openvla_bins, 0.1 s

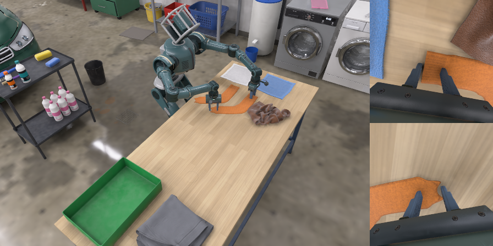R 213 -105 2018, 8 72 69, -100 2 9, 44. L 524 -212 2111, 2 74 68, -60 55 -58, 43. Base. Camera 1350, -4 -72 -69

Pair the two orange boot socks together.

128 129 129 128 128 128 102 128 128 128 128 128 128 100 128 128 128
